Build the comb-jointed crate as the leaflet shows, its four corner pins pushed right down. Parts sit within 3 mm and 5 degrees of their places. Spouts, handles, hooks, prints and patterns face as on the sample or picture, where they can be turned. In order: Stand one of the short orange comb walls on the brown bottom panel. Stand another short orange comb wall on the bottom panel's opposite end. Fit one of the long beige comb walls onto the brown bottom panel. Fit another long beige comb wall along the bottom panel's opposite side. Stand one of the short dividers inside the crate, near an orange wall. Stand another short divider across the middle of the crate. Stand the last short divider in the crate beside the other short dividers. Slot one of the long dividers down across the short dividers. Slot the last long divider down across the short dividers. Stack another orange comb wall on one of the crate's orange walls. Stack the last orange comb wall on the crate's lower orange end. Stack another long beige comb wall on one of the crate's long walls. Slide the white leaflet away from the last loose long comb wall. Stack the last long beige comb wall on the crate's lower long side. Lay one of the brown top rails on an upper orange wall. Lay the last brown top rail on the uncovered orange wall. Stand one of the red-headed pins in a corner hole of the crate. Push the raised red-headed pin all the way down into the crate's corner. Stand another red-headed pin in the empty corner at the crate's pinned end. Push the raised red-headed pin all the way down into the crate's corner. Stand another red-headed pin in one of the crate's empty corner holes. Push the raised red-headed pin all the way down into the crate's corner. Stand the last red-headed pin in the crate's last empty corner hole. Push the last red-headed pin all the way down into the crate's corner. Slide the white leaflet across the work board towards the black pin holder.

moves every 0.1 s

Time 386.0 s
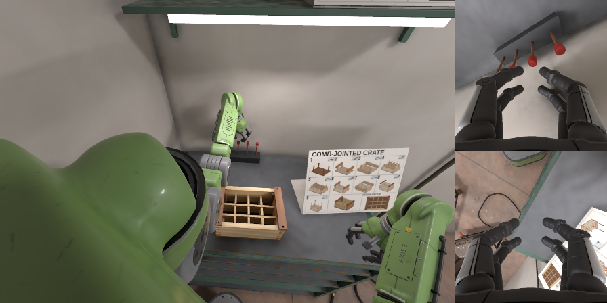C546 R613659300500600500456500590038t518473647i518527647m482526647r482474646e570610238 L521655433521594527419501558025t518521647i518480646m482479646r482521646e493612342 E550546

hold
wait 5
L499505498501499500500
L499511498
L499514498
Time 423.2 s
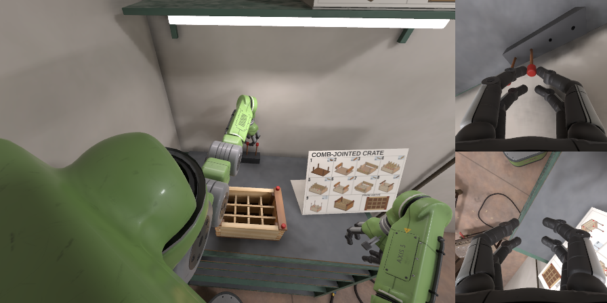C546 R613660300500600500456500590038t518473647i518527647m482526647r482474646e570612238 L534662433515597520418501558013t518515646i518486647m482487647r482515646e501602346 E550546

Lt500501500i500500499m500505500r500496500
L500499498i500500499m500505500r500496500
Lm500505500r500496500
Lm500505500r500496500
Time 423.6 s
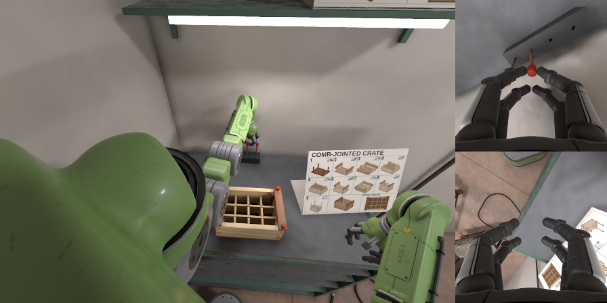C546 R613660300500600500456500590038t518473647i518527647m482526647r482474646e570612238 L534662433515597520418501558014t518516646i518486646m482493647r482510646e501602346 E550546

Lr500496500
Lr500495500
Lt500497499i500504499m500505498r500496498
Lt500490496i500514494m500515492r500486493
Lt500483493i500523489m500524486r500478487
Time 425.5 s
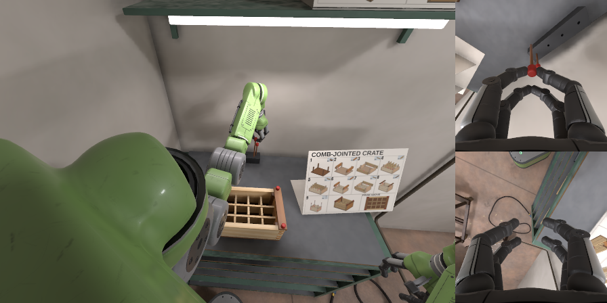C546 R623653275500600501465499594038t518473647i518527647m482526647r482474646e568611224 L541643420519597517432501573009t518514646i518488645m482496646r482506645e503602339 E550546

R506495483499502500500 L529504452499515500500
R502498491 L530504451499512500500
L530503452500510500500
L530503451500507500500
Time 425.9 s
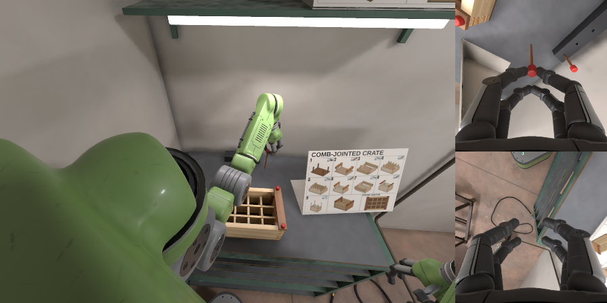C546 R624652271500600500467500594038t518473647i518527647m482526647r482474646e568610222 L555644397522597514447500585009t518514646i518488645m482496646r482506645e506610326 E550546

L529503450499505500500
L528502449
L526502449499502500500
L523502449
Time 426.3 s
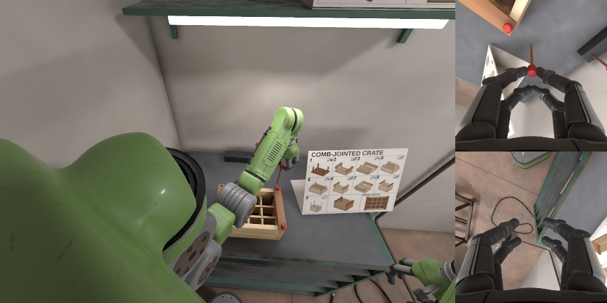C546 R624652271500600500467500594038t518473647i518527647m482526647r482474646e568610223 L567646376522597512450501587009t518514646i518488645m482496646r482506645e508615315 E550546

L521503448
L518503446
L514502445
L510502444
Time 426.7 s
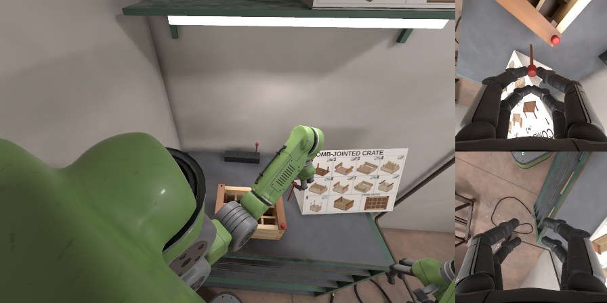C546 R624652271500600500467500594038t518473647i518527647m482526647r482474646e568610223 L574647353522597512450501587009t518514646i518488645m482496646r482506645e508620302 E550546

L506502444
L503503444
L500502445
L498503444
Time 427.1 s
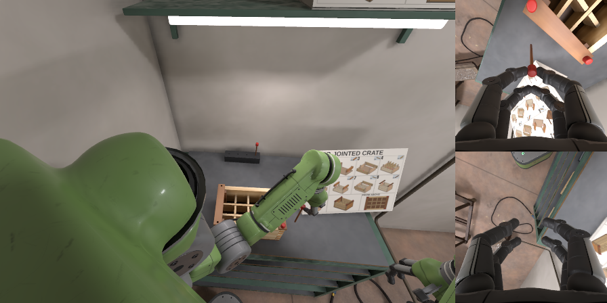C546 R624652271500600500467500594038t518473647i518527647m482526647r482474646e568610223 L575648333522597512450501587009t518514646i518488645m482496646r482506645e502624291 E550546

L497502444
L496503444499501501500
L495503444499502501500
L494503444499503500500
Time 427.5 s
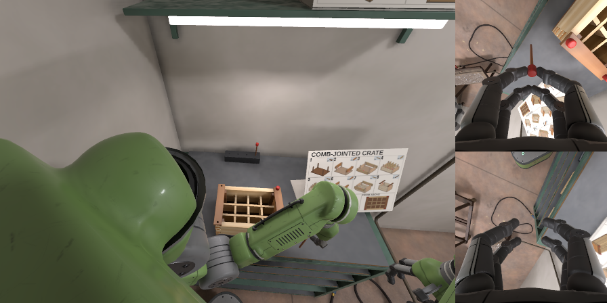C546 R625652271500600500467500594038t518473647i518527647m482526647r482474646e568610223 L574649306522597512451500587009t518514646i518488645m482496646r482506645e496626283 E550546

L494502444500504500500
L494503444500507500500
L495503445499509500500
L495503450499510500500
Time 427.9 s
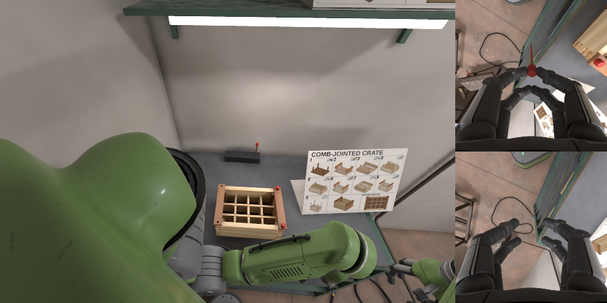C546 R625652271500600500467500594038t518473647i518527647m482526647r482474646e568610223 L572650286523597510459500591009t518514646i518488645m482496646r482506645e490628278 E550546

L496502457499510500500
L497502469499508500500
L498501480499506500500
L498500490
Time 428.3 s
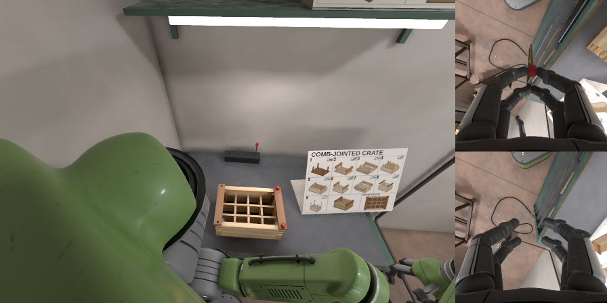C546 R625652272500600500467500594038t518473647i518527647m482526647r482474646e568610223 L570651271524597507470500595009t518514646i518488645m482496646r482506645e489629277 E550546

R499499500
hold
hold
hold
hold
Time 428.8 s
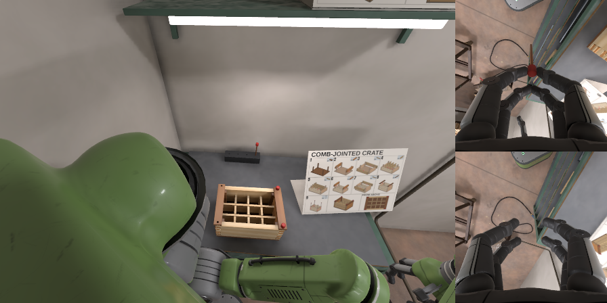C546 R625652272500600500467500594038t518473647i518527647m482526647r482474646e568610223 L570651271524597507470501596009t518514646i518488645m482496646r482506645e489629277 E550546

L499500500
L498501501
hold
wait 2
B500500504
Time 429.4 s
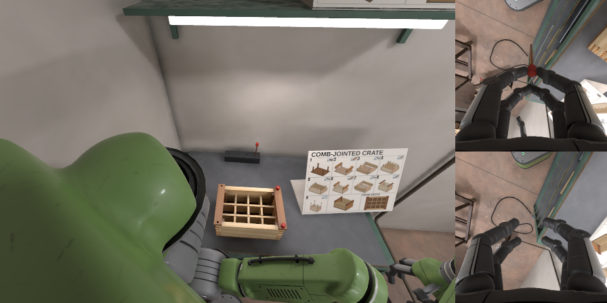C546 R625652272500600500467500594038t518473647i518527647m482526647r482474646e568610223 L570651271524597507470501596009t518514646i518488645m482496646r482506645e489629277 E550546

B501498515
L499499500 B502496530
B504494545
B505494557
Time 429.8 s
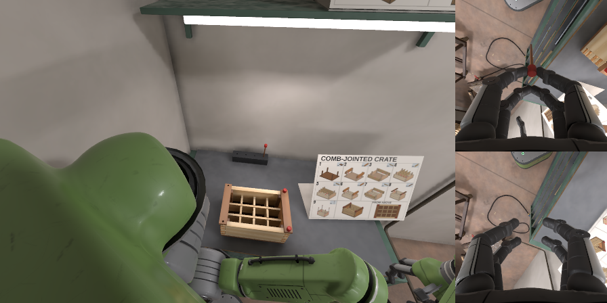C546 R625652272500600500467500594038t518473647i518527647m482526647r482474646e569610225 L570651271524597507470501596009t518514646i518488645m482496646r482506645e489629277 E550546

B506493567
B506492572
B506491572
B505492568
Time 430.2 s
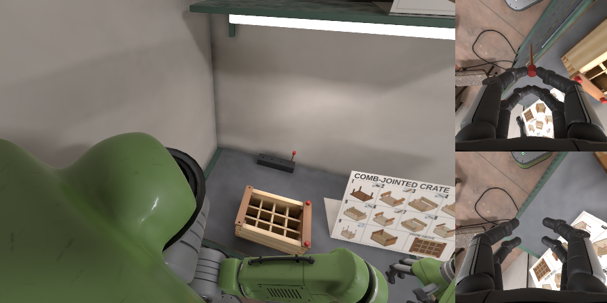C546 R625652271500600500467500594038t518473647i518527647m482526647r482474646e568610223 L570651271524597507470501596009t518514646i518488645m482496646r482506645e489629277 E550546

B505493561
B504494551
B503496539
B501498523
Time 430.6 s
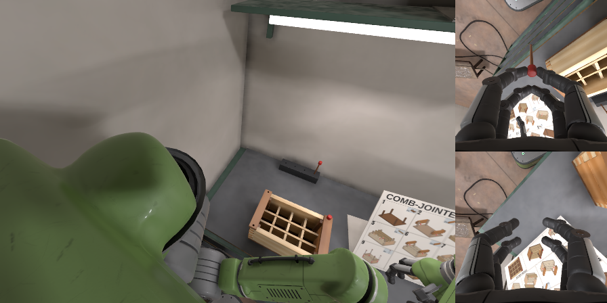C546 R625652272500600500467500594038t518473647i518527647m482526647r482474646e568610223 L570651271524597507470501596009t518514646i518488645m482496646r482506645e488629277 E550546

B501499510
B500498512
B500496526
B501494543
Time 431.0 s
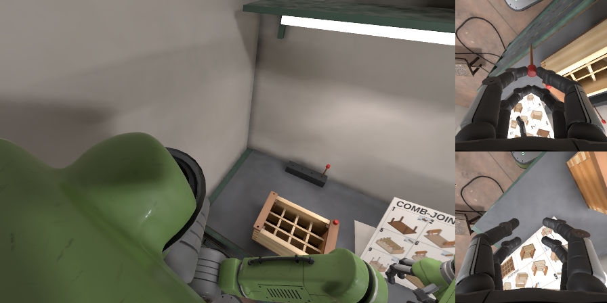C546 R625652271500600500467500594038t518473647i518527647m482526647r482474646e568610223 L570651271524597507470501596009t518514646i518488645m482496646r482506645e489629277 E550546

B502492556
B501491565
B501490571
B502490572
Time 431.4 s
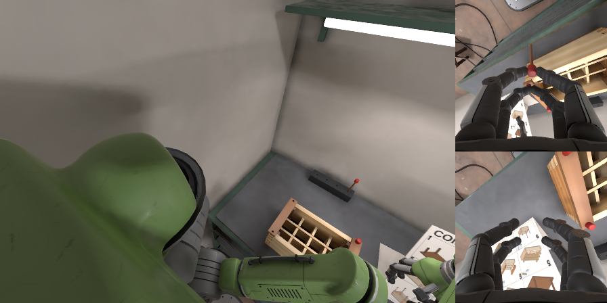C546 R625652272500600500467500594038t518473647i518527647m482526647r482474646e568610223 L570651271524597507470501596009t518514646i518488645m482496646r482506645e488629277 E550546

B502490570
B501491564
B501492554
B501494542
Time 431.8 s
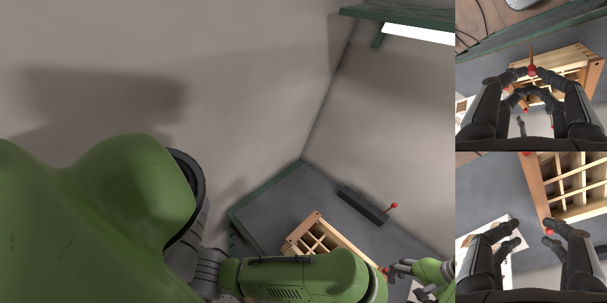C546 R625652272500600500467500594038t518473647i518527647m482526647r482474646e568610223 L570651271524597507470501596009t518514646i518488645m482496646r482506645e489629277 E550546

B501497526
B500499512
B499499510
B499497523
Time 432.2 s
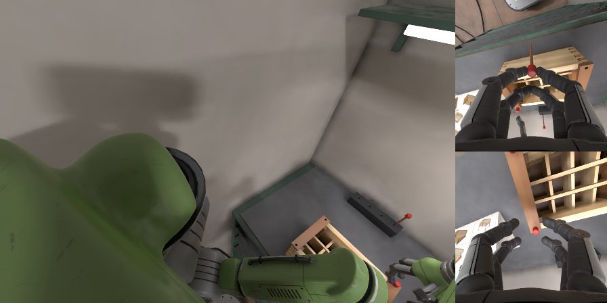C546 R625652271500600500467500594038t518473647i518527647m482526647r482474646e568610223 L570651271524597507470501596009t518514646i518488645m482496646r482506645e488629277 E550546

B498494540
Lt500483492i500523489 B498492553
B497491563
B497491570
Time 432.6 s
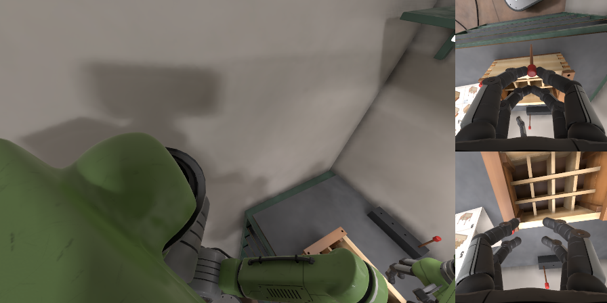C546 R625652272500600500467500594038t518473647i518527647m482526647r482474646e568610223 L570651271524597507470501596009t518513646i518488646m482496646r482506645e489629277 E550546

B497490573
B497490571
B497491565
B498493556
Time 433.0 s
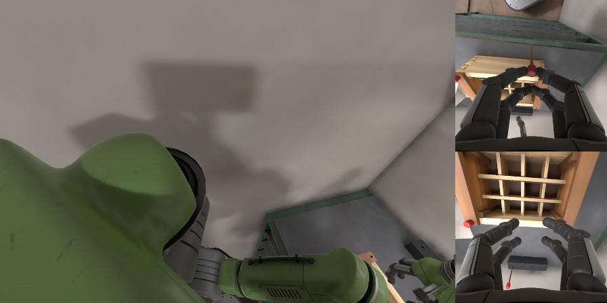C546 R625652272500600500467500594038t518473647i518527647m482526647r482474646e568610223 L570651271524597507470501596009t518513646i518488646m482496646r482506645e489629277 E550546

B498495543
B499497528
B499498512
B499499510
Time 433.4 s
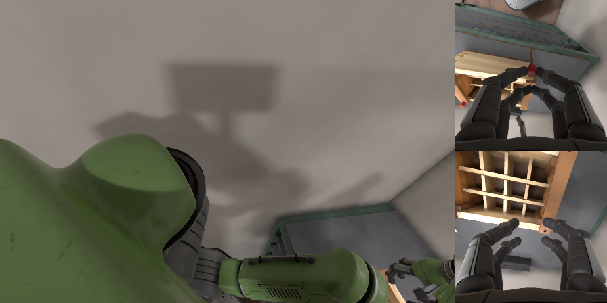C546 R625652272500600500467500594038t518473647i518527647m482526647r482474646e568610223 L570651271524597507470501596009t518513646i518488646m482496646r482506645e489629277 E550546

B498498521
B497496538
B495494552
B493494563
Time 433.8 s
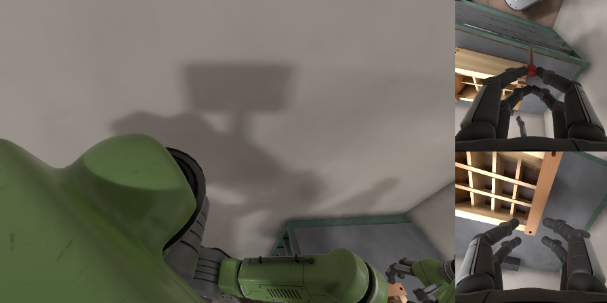C546 R625652271500600500467500594038t518473647i518527647m482526647r482474646e568610223 L570651271524597507470501596009t518513646i518488646m482496646r482506645e488629277 E550546

B493493570
B493492572
B493492571
B494493566
